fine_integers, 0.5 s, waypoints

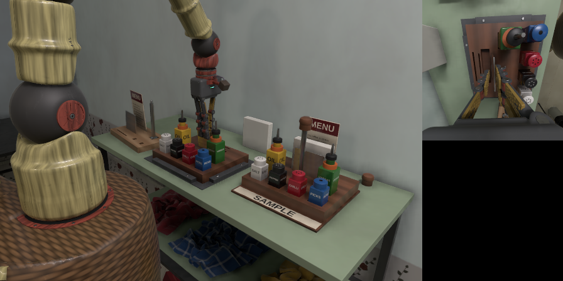R 546 1 97, 2 -1 -100, -98 22 -2, 15. Base. Camera -282 -547 460, 78 50 -37, 54 -84 1
54625,76,9679,-19599,24411,-261,1498,0,0,0

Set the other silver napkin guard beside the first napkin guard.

53687,2172,17413,-19377,24567,-286,1500,2,-1,0
